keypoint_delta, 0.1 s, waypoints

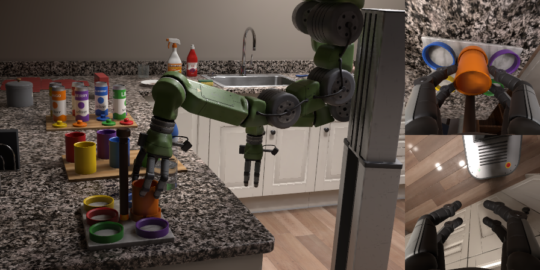R 206 662 1808, 0 100 0, -16 0 -99, 40, tips 18 -28 147, 18 28 146, -18 28 146, -18 -28 146. L -127 468 1207, -23 97 -10, 37 -1 -93, 55, tips 19 36 146, 18 -35 147, -18 -36 147, -18 36 147. Base. Camera 1471, 1 26 96, 100 -3 0

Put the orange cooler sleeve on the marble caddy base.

R500499500501501505500501496t500500500i500500500m500500500r500500500 L500502500504500488496500513t500507500i500493500m500493500r500507500 B500501500
